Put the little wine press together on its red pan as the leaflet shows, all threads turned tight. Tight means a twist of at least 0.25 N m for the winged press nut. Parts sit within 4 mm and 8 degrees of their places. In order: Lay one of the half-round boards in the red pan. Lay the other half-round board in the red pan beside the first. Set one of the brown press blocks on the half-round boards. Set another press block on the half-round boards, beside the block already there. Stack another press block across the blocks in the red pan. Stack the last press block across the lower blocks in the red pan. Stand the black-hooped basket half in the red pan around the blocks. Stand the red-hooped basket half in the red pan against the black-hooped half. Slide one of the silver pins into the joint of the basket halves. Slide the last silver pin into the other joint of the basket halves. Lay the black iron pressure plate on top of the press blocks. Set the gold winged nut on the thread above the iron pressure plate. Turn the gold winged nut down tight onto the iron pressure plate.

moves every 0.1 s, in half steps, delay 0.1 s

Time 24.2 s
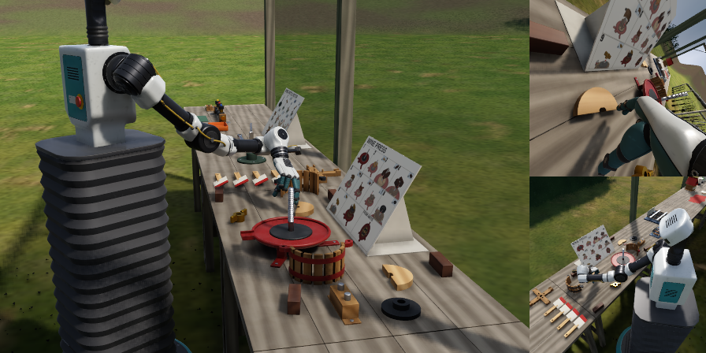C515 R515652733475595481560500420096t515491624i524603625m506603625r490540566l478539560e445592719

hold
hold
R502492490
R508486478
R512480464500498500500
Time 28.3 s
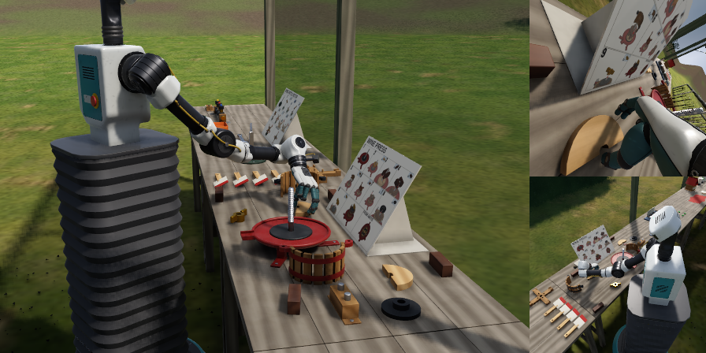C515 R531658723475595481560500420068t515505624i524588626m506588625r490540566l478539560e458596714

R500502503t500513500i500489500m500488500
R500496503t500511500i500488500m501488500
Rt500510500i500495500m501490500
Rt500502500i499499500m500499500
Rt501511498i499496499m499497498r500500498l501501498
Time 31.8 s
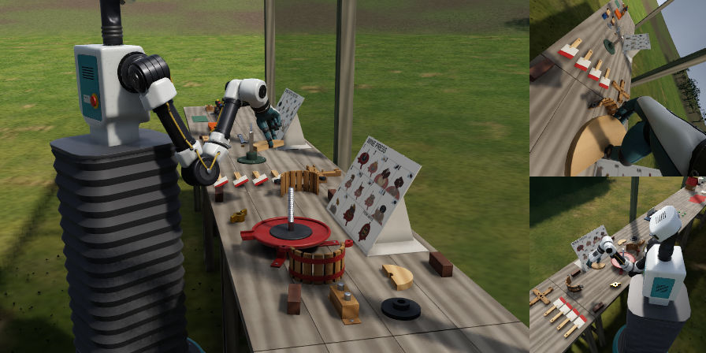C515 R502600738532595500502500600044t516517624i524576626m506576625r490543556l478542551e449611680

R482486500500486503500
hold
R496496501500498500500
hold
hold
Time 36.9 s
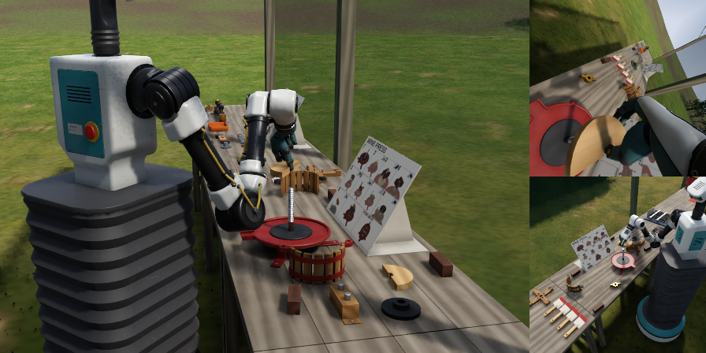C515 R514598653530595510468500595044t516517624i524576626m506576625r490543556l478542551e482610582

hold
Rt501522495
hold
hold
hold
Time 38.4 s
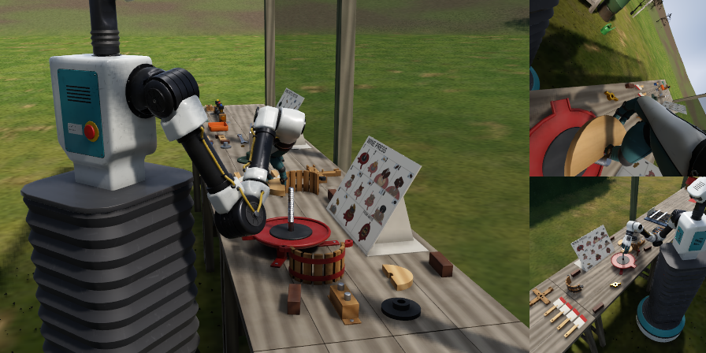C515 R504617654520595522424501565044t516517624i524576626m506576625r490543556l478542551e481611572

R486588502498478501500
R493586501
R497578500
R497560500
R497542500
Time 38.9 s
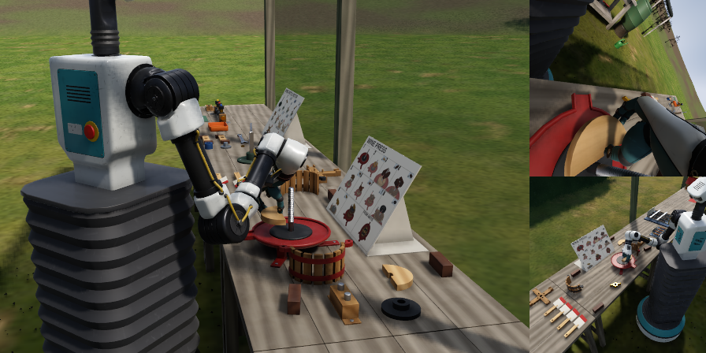C515 R503638654517596523418501558044t516517624i524576626m506576625r490543556l478542551e472615571

R498530501t500522496
R501528502
R501520502
R500514500
hold
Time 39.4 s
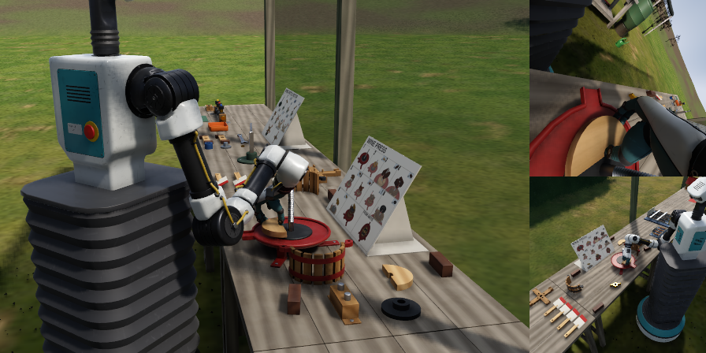C515 R503645654517596523418501558044t515517624i524575626m506576625r490543556l478542551e470616571

hold
hold
Rt501517497i499492499m500492499
Rt500506500i500497500m500497500
Rt500499500i500501500m500501500
Rt500497500i500503500m500503500
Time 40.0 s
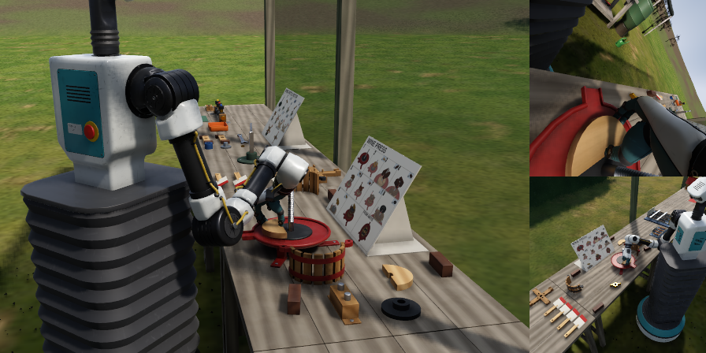C515 R503645654517596523418501558046t515516625i524576626m506576626r490543556l478542551e470616571

R498498501t500497500i500504500m500504500
hold
Rm500501500
Rr500499502l500500503
R498494501t500501500r500498506l501498505
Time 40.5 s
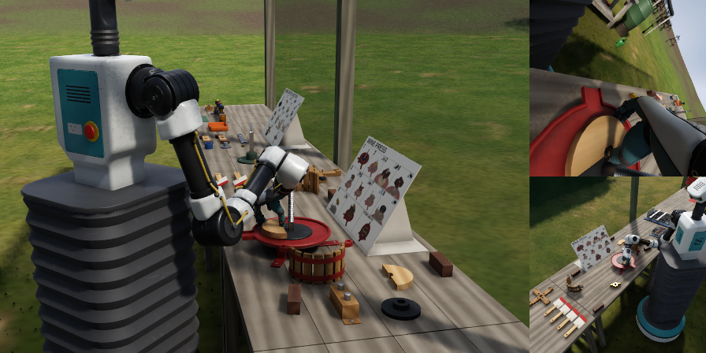C515 R503645654517596523418501558053t515513625i524580626m506580626r490543556l478542552e470616571

R498484501r500498504l501497505
R494472500r500498506l501498504
R481460496504498505500r500499505l500500503
R464458488509498511500i499500500l500500502
R441474479515498518500l500500502
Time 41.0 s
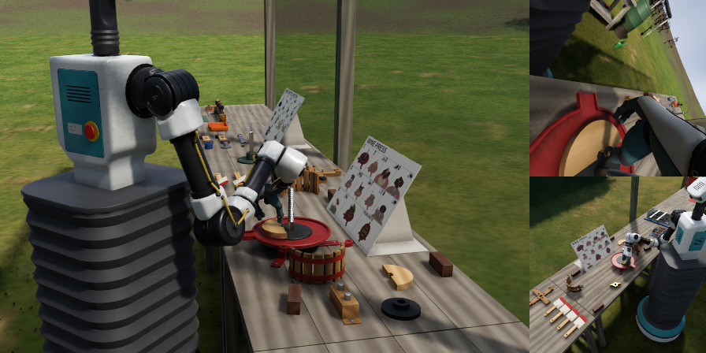C515 R500638653514595526418496557052t515513625i524580626m506580626r490540565l479540558e471615568

R424498475519498523500r500500501
R434520480515498518500
R458532488509500511500
R480530498504500507500
R494524502
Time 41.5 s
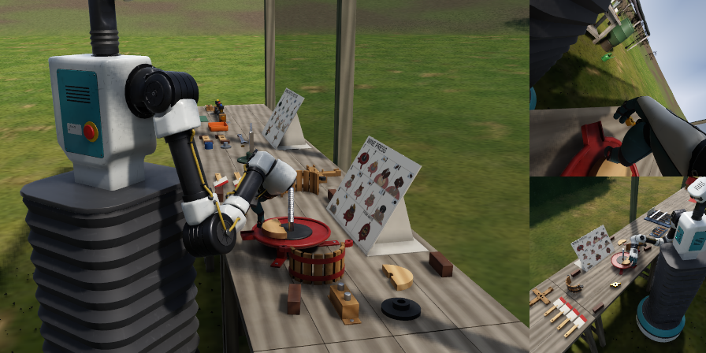C515 R486643649501593537419479555052t515513625i523580626m506580626r490540566l478539559e466615555

R507510505
R517502504
R522498505
R522498505
R521498506
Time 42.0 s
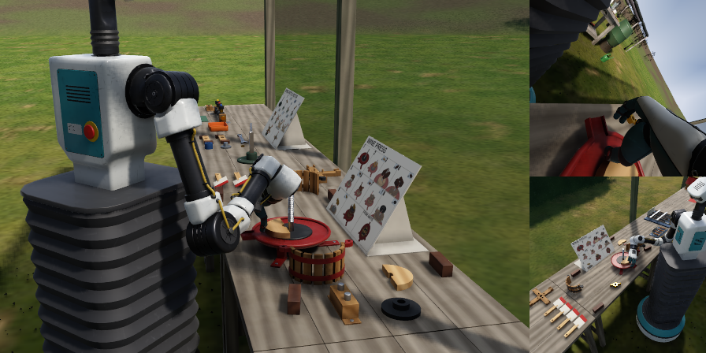C515 R490645650500593537419479555052t515514625i523580626m506580626r490540566l478539559e469614556

R519498507
R515498506
hold
R498494501
R494490500
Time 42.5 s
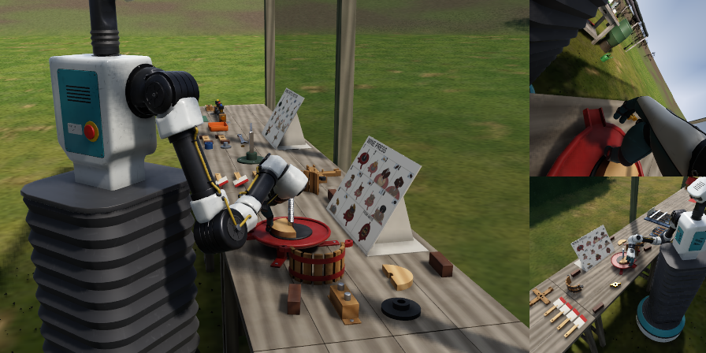C515 R493644651501593537419479555051t515514625i523580626m506580626r490540566l478539559e472613556

R492484499
R490478501
R492478499
R494480500
R496486501
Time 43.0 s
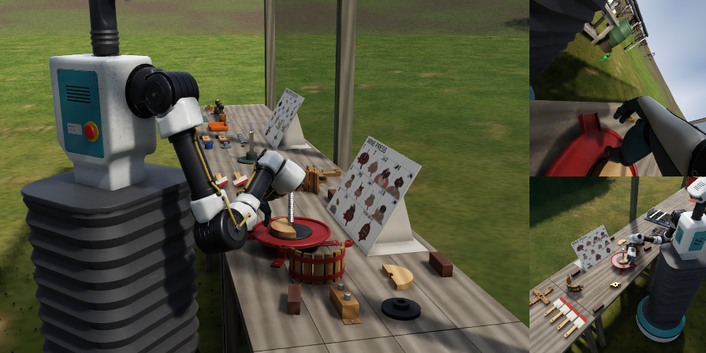C515 R492640650501593537419479555051t515514625i523580626m506580626r490540566l478539559e473613555

hold
R498494501
hold
hold
hold
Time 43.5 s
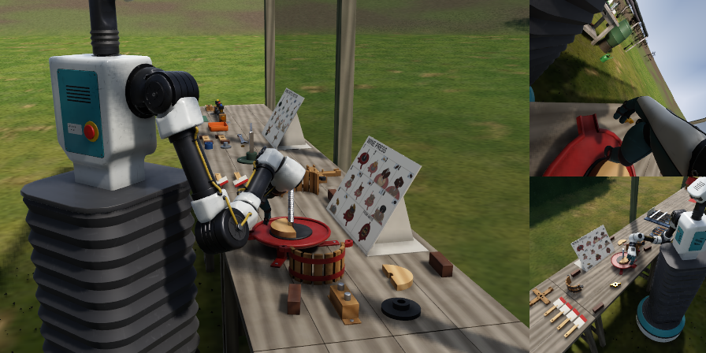C515 R492639650501593537419479555051t515514625i523580626m506580626r490540566l478539559e473612555

R497486503t500488500i500511500m500512500
R497468503t500477499i500523499m500523499
R500442503i500520499m500521499
R501422502i500511499
R514406498499504498500i500503500
R530400495496512501500
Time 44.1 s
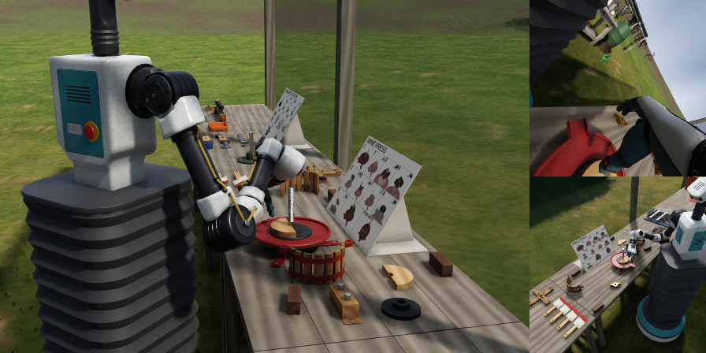C515 R492626650501593537419479555096t515491624i524603625m506603625r490540566l478539559e483608553

R558414491494522502500
R582440483490530503500
R601464477488538505500
R604482475488540508500
R607496472488542508500
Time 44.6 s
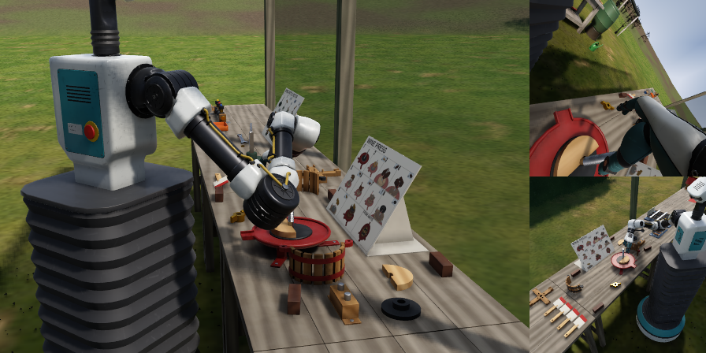C515 R512610645506596528436482575096t515491624i524603625m506603625r490540566l478539559e506583540

R606504471488544508500
R604512468488544508500
R602518463488544510500
R601526459489546512500
R597530457492546512500
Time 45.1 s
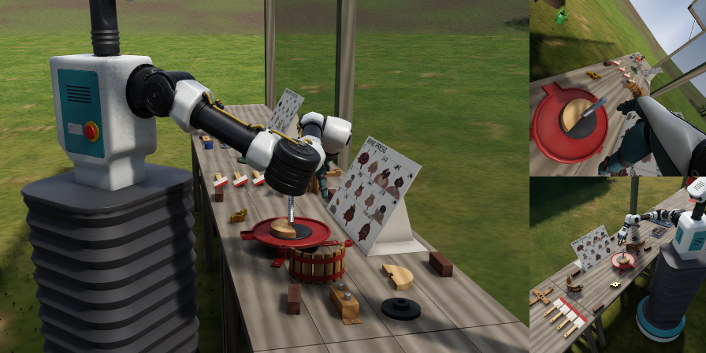C515 R540613635505599515471487595096t515491624i524603625m506603625r490540566l478539559e513566533

R595534454492546512500
R594538450493548514500
R588544446493548514500
R583548443494548515500
R579552441496548517500
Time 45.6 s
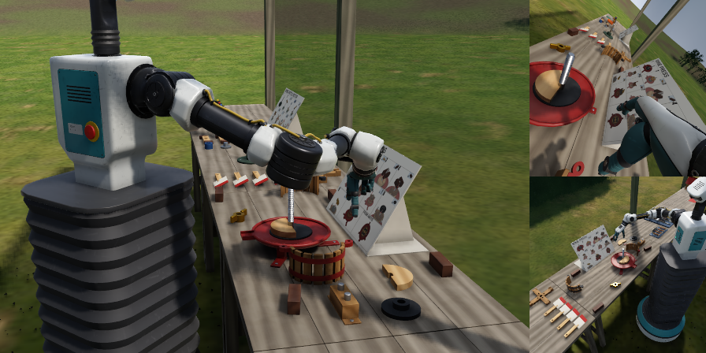C515 R564624622497600508515493599096t515491624i524603625m506603625r490540566l478539559e512567534

R573556441497546515500
R568564438499546514500
R561566438500542513500
R549568446501536510500
R535566458502530509500
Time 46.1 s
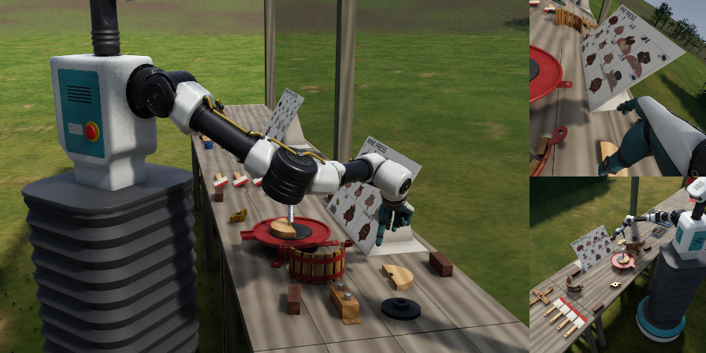C515 R582640606486598511553498585096t515491624i524603625m506603625r490540566l478539559e510577539

R518556475501518504500
R505540490
R500524500499502498500
R498512501
hold
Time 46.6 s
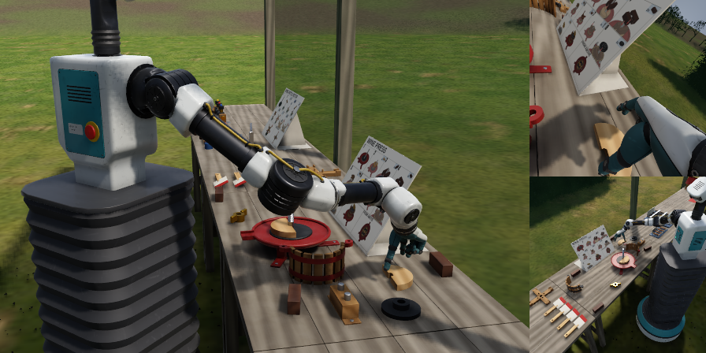C515 R586653601484598513563499578096t515491624i524603625m506603625r490540566l478539559e508583545

hold
hold
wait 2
R496494498
hold
hold
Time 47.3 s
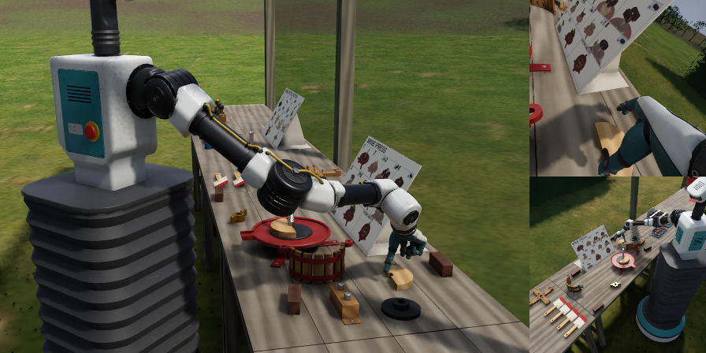C515 R586653601484598513563499578096t515491624i524603625m506603625r490540566l478539559e508583544

hold
R494510502t500515501i500489500m500487500
R493524504498500501500
R494530502t500513500i500490499m500487500
R496524501t500510499i500490499m500488500
R497512500t500512500i500488500m500488500
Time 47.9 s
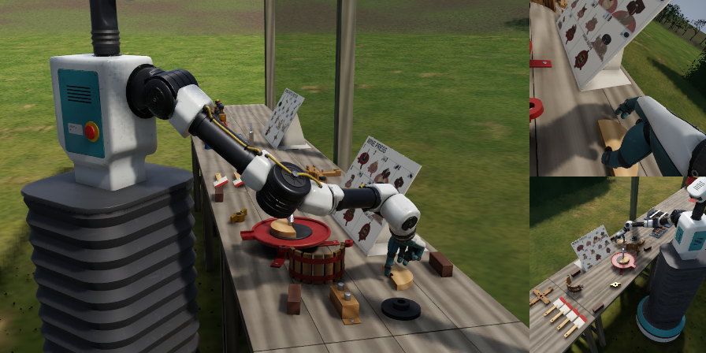C515 R585658601484598513563500578069t515506625i523590625m506589625r490540566l478539559e508586548

R499502498t500513500i500487500m500488500
Rt500511500i500488500m500488500
Rt500498500i500499500m500500501
Rt501506499i500499500m500498499r500500499l500500499
Rt501516497i500497499m500495498r500500497l501500497
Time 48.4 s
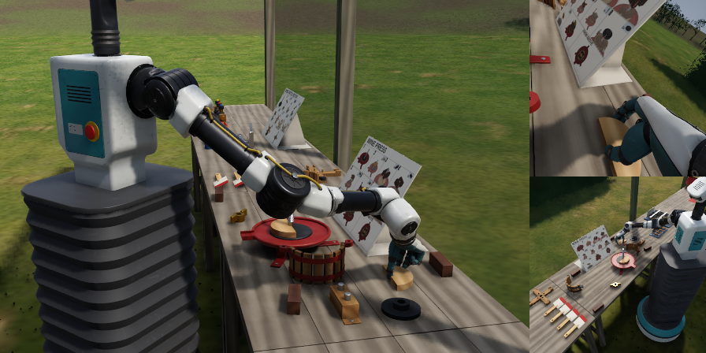C515 R585659601484598513563500578048t515515625i524578625m506577626r490540566l478539559e508586549

R497496500t501521496i499492499m500492497
Ri499491499r500500497l501501497
R497494500t501521496i499488498m500488497r500500497l501500498
R497484500l500500498
R496468501r500500497l500500498
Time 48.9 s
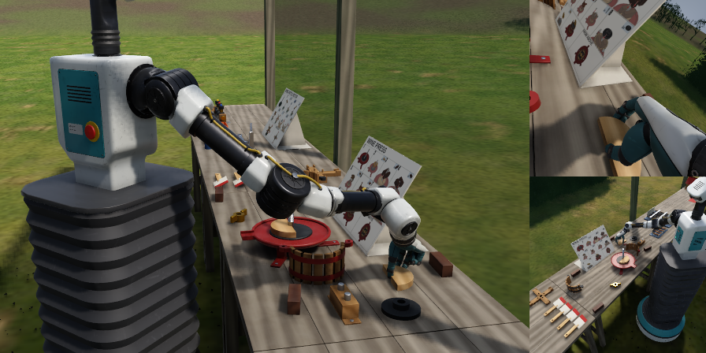C515 R585659601484598513563500578044t515518624i524577625m507577625r490540561l479540555e508586549

R492446506l500500498
R483428514i499489499r500501497l500501498
R465418532
R446420551500498500500
R431432567r499501499l500501499
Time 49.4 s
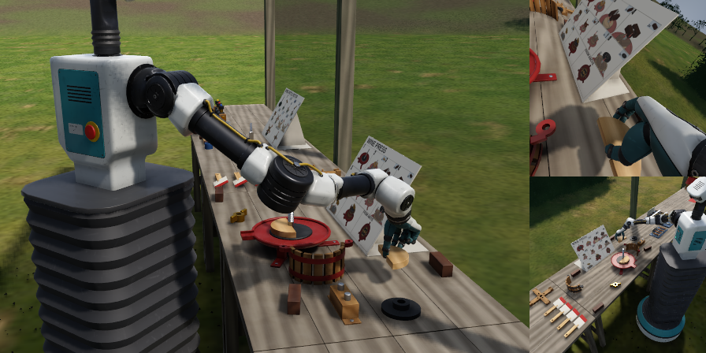C515 R579642607484598512562500578044t515518624i524576625m507577625r490541558l479541552e508577536

R424448574500496500500
R419462581
R419472581t502521495r500501499l500501499
R419480581501498502500
R418488582500496500500
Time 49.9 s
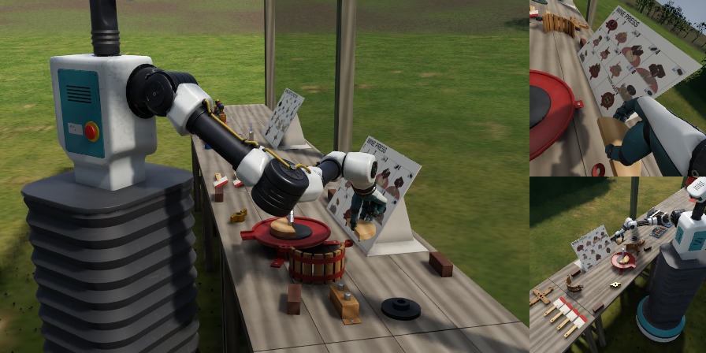C515 R559633627484598512561500580044t515518624i524576625m507577625r490542556l478542551e504584537

R416494584500496500500
R418498582500496500500
R416504584
R419510581500496500500
R426516573
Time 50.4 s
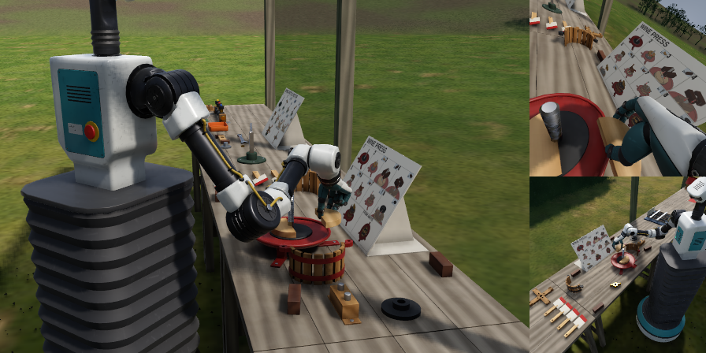C515 R539634648484598512558500581044t515518624i524576625m507577625r490542556l478542551e487607560

R436520564
R454524544499498498500
R472522526
R488518510
R497512503
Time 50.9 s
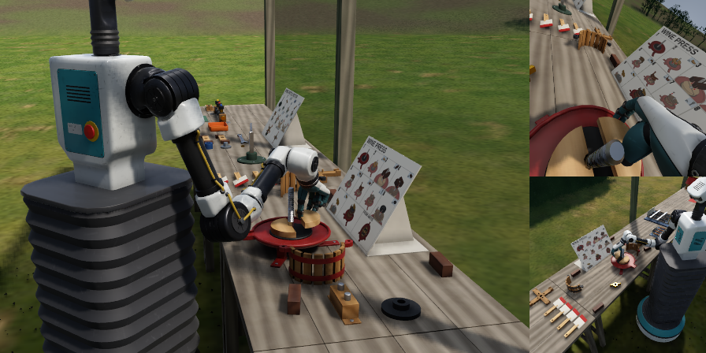C515 R529640659484598511557500582044t515518624i524576625m507577625r490542556l478542551e473614575

Rt503521496m499489497r500501500
hold
hold
R495512497
R495526494502502499500
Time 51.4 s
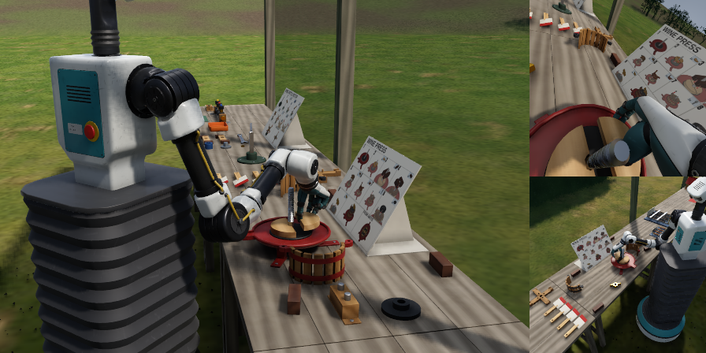C515 R529642658484598511557500582044t516518624i524576625m506576625r490543556l478542551e473615574

R496526495
R497514500
R497504500
hold
hold
hold
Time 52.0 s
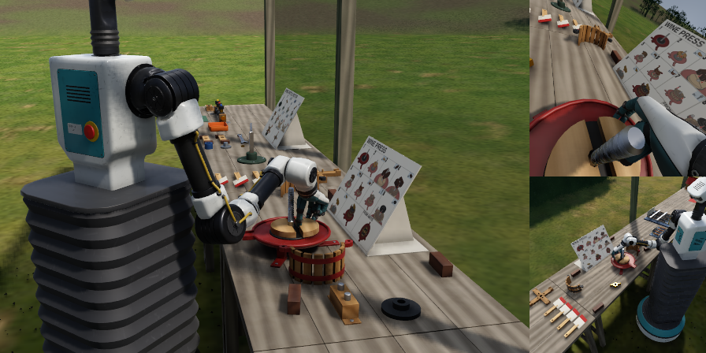C515 R528646658485598512558499582045t516517624i523577626m506577625r490543556l478542551e471615573

Rt500511498i499495499m500495499
Rt500501500i500500501m500499500
Rt500498500i500502500m500502500
Rt500497500i500503500m500503500
hold
R498498501
Rt500499500r500499502l500499501
Rl500499502
R498488501r500498506l501498505
